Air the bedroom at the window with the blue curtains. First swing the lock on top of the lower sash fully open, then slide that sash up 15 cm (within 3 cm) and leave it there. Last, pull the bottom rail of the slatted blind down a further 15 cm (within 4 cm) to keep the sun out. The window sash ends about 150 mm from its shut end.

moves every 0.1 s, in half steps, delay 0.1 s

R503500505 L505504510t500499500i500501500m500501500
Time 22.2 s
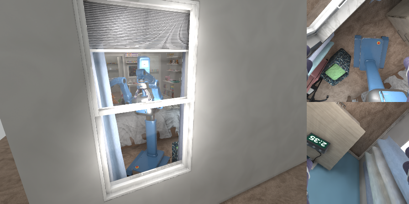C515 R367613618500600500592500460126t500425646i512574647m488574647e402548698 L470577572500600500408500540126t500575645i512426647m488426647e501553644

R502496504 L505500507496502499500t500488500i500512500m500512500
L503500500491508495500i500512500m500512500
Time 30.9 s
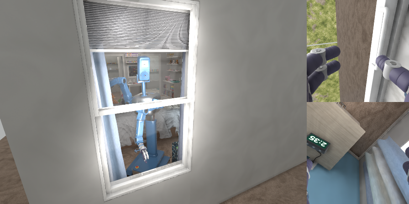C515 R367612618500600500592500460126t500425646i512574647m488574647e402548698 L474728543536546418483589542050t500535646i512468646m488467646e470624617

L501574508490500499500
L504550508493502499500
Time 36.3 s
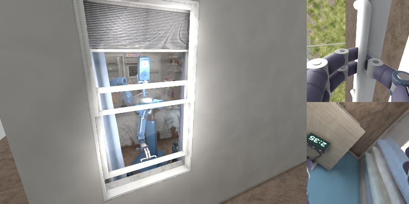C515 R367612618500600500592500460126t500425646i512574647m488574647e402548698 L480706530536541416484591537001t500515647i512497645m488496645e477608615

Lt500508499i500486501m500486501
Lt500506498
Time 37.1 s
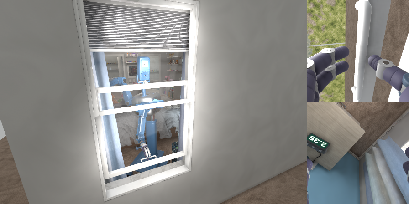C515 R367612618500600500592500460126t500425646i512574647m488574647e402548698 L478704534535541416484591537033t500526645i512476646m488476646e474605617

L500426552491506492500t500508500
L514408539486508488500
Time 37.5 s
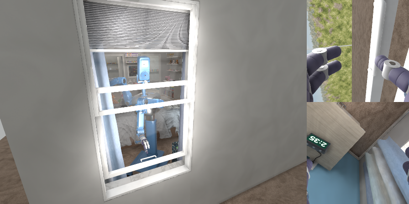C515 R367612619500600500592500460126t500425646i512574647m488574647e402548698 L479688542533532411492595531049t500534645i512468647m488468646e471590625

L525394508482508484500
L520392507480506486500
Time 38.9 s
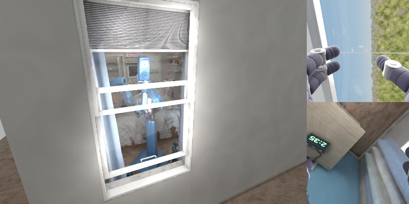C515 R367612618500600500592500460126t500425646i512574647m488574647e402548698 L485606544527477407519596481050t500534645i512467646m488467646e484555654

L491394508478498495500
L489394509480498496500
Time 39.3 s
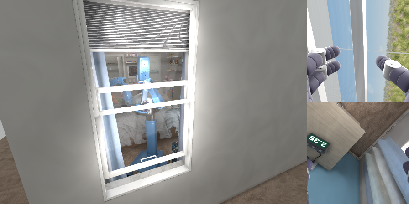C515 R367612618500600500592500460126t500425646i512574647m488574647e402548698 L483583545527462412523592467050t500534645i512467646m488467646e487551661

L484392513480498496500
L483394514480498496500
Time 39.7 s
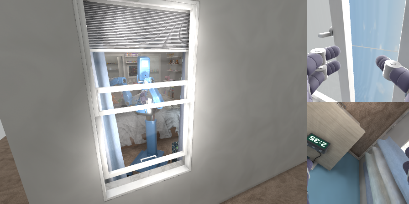C515 R367612618500600500592500460126t500425646i512574647m488574647e402548698 L479560547528448419527585455050t500534645i512467646m488467646e489549666

L483392517481498497500
L484396518484498497500
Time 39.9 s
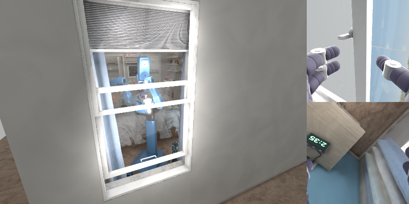C515 R367612618500600500592500460126t500425646i512574647m488574647e402548698 L477545548528441424528581448050t500534645i512467646m488467646e490548668

L484394518484498497500
L484394518484498497500
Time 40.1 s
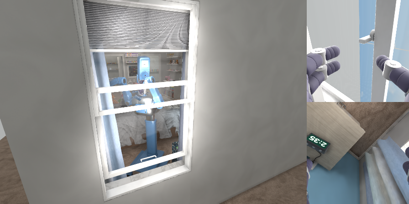C515 R367612618500600500592500460126t500425646i512574647m488574647e402548698 L475533550529437428530577444050t500534645i512467646m488467646e491547669

L484396515486498498500
L487394515486500498500
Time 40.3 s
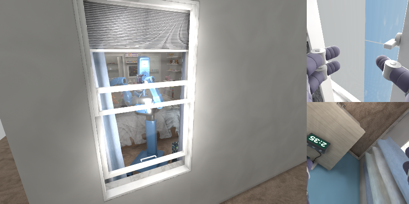C515 R367612618500600500592500460126t500425646i512574647m488574647e402548698 L473525551529434431531575441050t500534645i512467646m488467646e491547669

L490392518484500497500
L493392518485500496500
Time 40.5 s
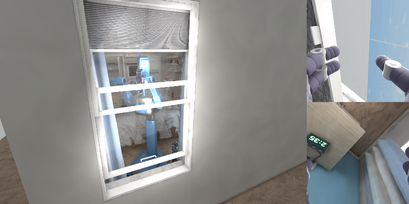C515 R367612618500600500592500460126t500425646i512574647m488574647e402548698 L472513552529430435531571437050t500534645i512467646m488467646e493547668

L493396518488500495500
L494400519490500497500
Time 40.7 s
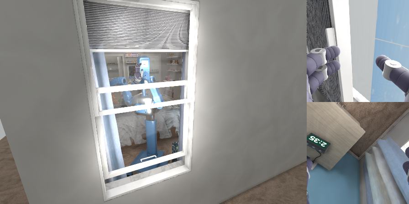C515 R367612618500600500592500460126t500425646i512574647m488574647e402548698 L471501554528426438533568434050t500534645i512467646m488467646e494547667

L496406517490502497500
L499422517490502497500
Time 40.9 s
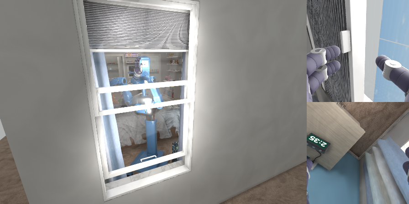C515 R367612618500600500592500460126t500425646i512574647m488574647e402548698 L470487555527423442533564431050t500534645i512467646m488467646e494547665

L501448514
L502472510497500497500
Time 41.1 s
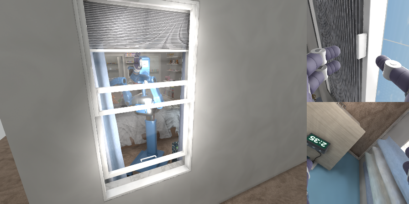C515 R367612618500600500592500460126t500425646i512574647m488574647e402548698 L470483556526422443534563430050t500534645i512467646m488467646e494547663

hold
hold
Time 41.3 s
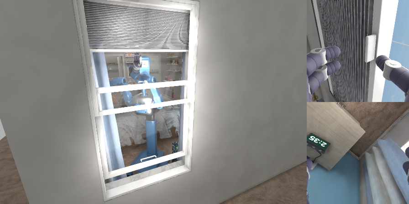C515 R367612618500600500592500460126t500425646i512574647m488574647e402548698 L470480557526421444535562429050t500534645i512467646m488467646e495547663

hold
hold
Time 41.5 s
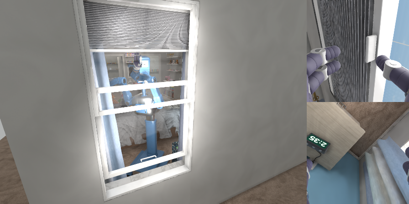C515 R367612618500600500592500460126t500425646i512574647m488574647e402548698 L470480557526421444534562429050t500534645i512467646m488467646e495547663

hold
L502500507
L504500508
hold
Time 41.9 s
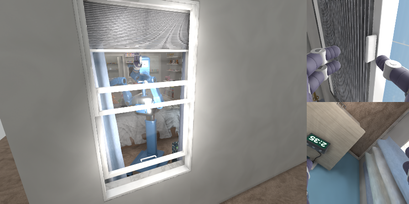C515 R367612618500600500592500460126t500425646i512574647m488574647e402548698 L470480557526421444534562429050t500534645i512467646m488467646e495547663

hold
hold
L509492487
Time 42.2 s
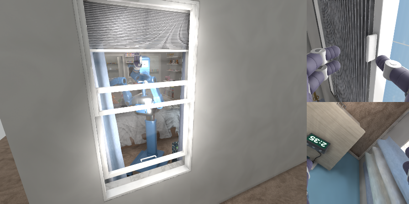C515 R367612618500600500592500460126t500425646i512574647m488574647e402548698 L470480557526421444534562429050t500534645i512467646m488467646e495547663

L514484468
L519486459
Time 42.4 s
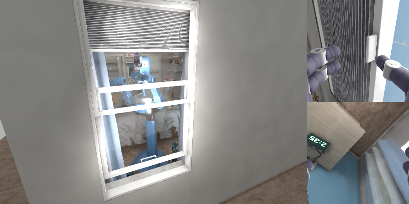C515 R367612619500600500592500460126t500425646i512574647m488574647e402548698 L471479554526421444534562429050t500534645i512467646m488467646e495549658

L521494463
L519500472t500492499i500506499m500506499
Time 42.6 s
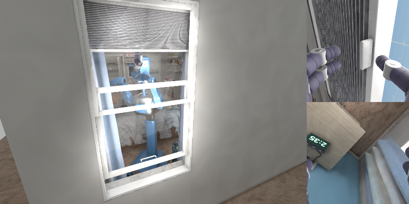C515 R367612618500600500592500460126t500425646i512574647m488574647e402548698 L473478549526421444534562429050t500534645i512467646m488467646e496550653

L516500482t500497500i500503500m500503500
L511500493t500487497i500510498m500510498
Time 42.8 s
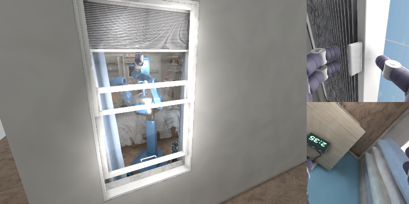C515 R367612618500600500592500460126t500425646i512574647m488574647e402548698 L474478545526421444534562429044t500531645i512470646m488469646e496552650

Lt500501501i500500501m500500501
L504502508
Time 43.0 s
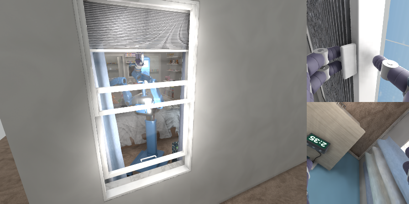C515 R367612618500600500592500460126t500425646i512574647m488574647e402548698 L475478544526421444534562429035t500526644i512474646m488473645e496552649

Lt500498502i500503501m500503501
Lt500496500
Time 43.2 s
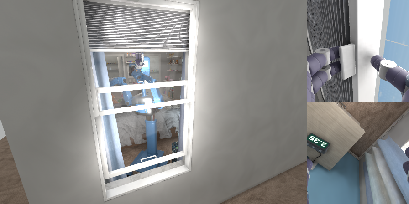C515 R367612618500600500592500460126t500425646i512574647m488574647e402548698 L475478544526421444534562429039t500529646i512472647m488472647e496552649

Lt500495500
Lt500494500i500505500m500505500
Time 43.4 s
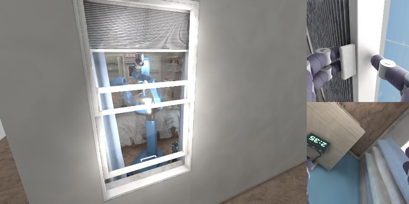C515 R367612618500600500592500460126t500425646i512574647m488574647e402548698 L475478544526421444534562429032t500525645i512476647m488476647e496552649

Li500505500m500505500
Lt500495500i500505500m500505500
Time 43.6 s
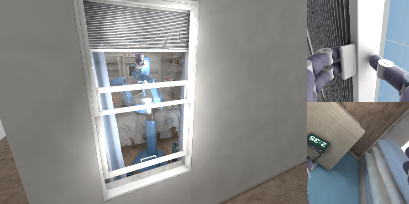C515 R367612618500600500592500460126t500425646i512574647m488574647e402548698 L475478544526421444534562429027t500522646i512478647m488478647e496552649

Lt500495500i500500499m500505500
Lt500494498i500505499m500504499
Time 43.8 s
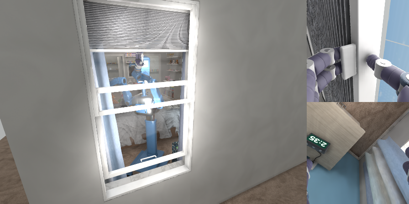C515 R367612618500600500592500460126t500425646i512574647m488574647e402548698 L475478544526421444534562429023t500520646i512479647m488480647e496552649

Lt500482492i500515495m500513495
Lt500471484i500524490m500522490
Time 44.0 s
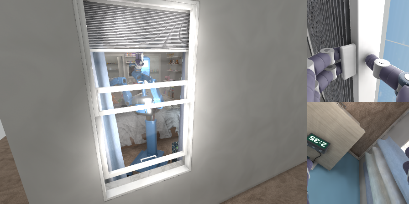C515 R367612618500600500592500460126t500425646i512574647m488574647e402548698 L475478544526421444534562429018t500516644i512481646m488481646e496552649

L505506507t500471484i500526489m500525489
L504520508i500526489m500525489
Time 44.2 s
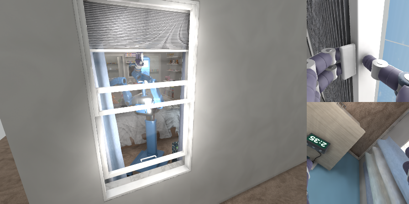C515 R367612618500600500592500460126t500425646i512574647m488574647e402548698 L475478544526422443534563430015t500513642i512481646m488481646e496552649

L502540507t500476487i500527488m500526488
L503558505t500478488i500528487
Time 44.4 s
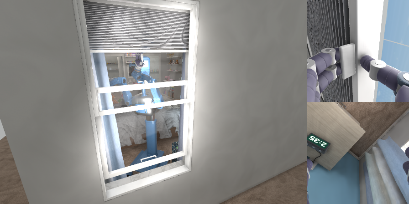C515 R367612618500600500592500460126t500425646i512574647m488574647e402548698 L475483544527423442534564431013t500511642i512481646m488481646e497551651

L503568505t500478489m500527488
L502572504
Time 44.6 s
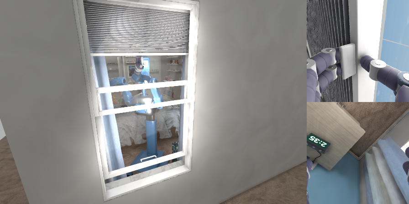C515 R367612618500600500592500460126t500425646i512574647m488574647e402548698 L475488544527423442534564431013t500512642i512481646m488482646e497550654

L502572504
L502572504494502498500
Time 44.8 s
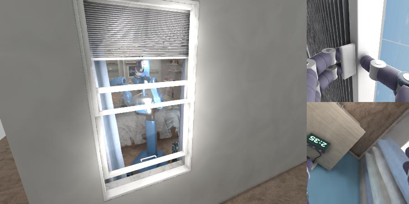C515 R367612618500600500592500460126t500425646i512574647m488574647e402548698 L475495544527423442534564431013t500512642i512481646m488482646e497549655

L503572503
L502572501
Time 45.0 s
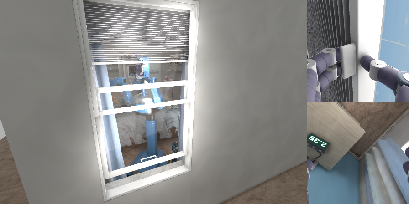C515 R367612618500600500592500460126t500425646i512574647m488574647e402548698 L475503544527423442533564431013t500512642i512481646m488482646e497549656

L502570501
L502560501
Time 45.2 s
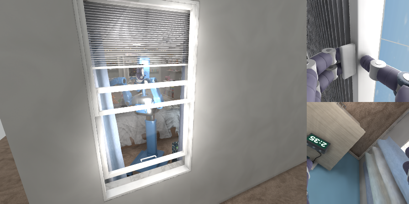C515 R367612619500600500592500460126t500425646i512574647m488574647e402548698 L475509544527423442533564431013t500512642i512481646m488482646e496549656

L502550501
L502532501t500479490m500527487
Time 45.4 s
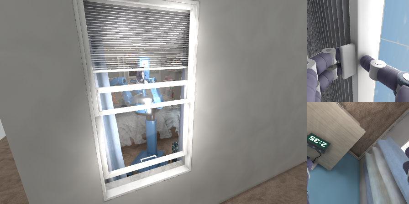C515 R367612619500600500592500460126t500425646i512574647m488574647e402548698 L475515544527423442533564431013t500512642i512481646m488482646e496549656

hold
hold
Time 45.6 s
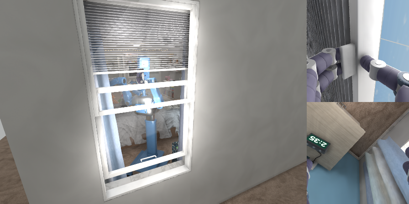C515 R367612619500600500592500460126t500425646i512574647m488574647e402548698 L475515544527423442533564431013t500512642i512481646m488482646e496549656

hold
Lt500489496i500515495m500514495
Lt500501500i500501500m500501500
Lt500502500i500498500m500498500
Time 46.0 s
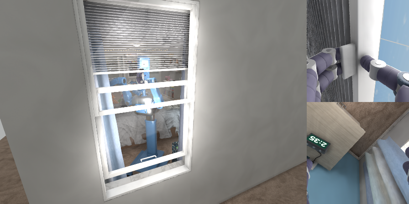C515 R367612619500600500592500460126t500425646i512574647m488574647e402548698 L475515544527423442533564430014t500512642i512480647m488481647e496549656

Lt500504500i500496499m500496499
Lt500505500i500497499m500497499
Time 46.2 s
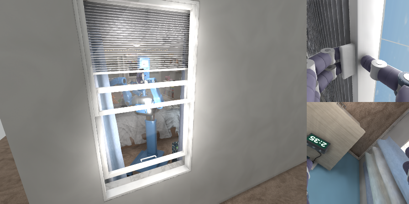C515 R367612618500600500592500460126t500425646i512574647m488574647e402548698 L475516544526422443534563430021t500514642i512476647m488477647e496550655

hold
hold
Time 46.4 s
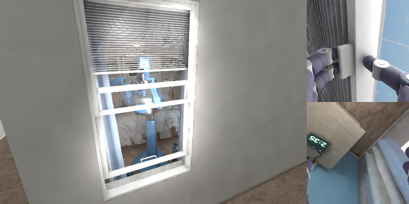C515 R367612618500600500592500460126t500425646i512574647m488574647e402548698 L475516543526422443534562429025t500517642i512475647m488475647e496550655

hold
L497502516t500513502i500491499m500491499
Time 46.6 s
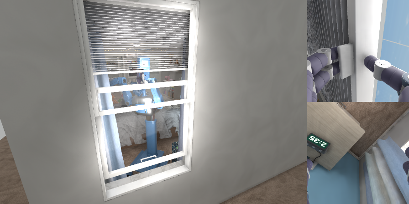C515 R367612618500600500592500460126t500425646i512574647m488574647e402548698 L475516544526421444534562429025t500517642i512475647m488475647e496550655

L492502528t500515503i500489499m500489499
L486508541496500499500t500516503i500488499m500487499
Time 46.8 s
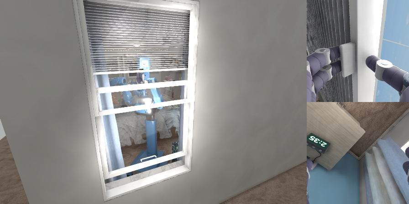C515 R367612618500600500592500460126t500425646i512574647m488574647e402548698 L474517546526421444534562429040t500526644i512469646m488469646e495549657

L483518551494500498500t500522502i500482500m500482500
L483532551493500496500t500520500i500484500m500484500
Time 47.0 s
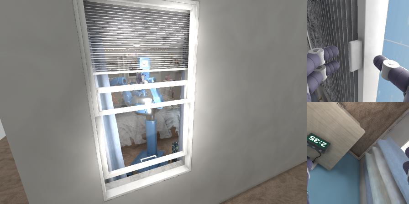C515 R367612618500600500592500460126t500425646i512574647m488574647e402548698 L471519552524420446535560428066t500541646i512457646m488458646e493549660

L487544544490500497500t500515500
L489546535490500497500i500495500m500495500
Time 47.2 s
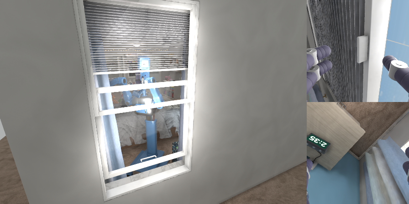C515 R367612619500600500592500460126t500425646i512574647m488574647e402548698 L470523556523418448535557426080t500549645i512451646m488451646e491549662

L492536525493500496500
L496522517494500498500
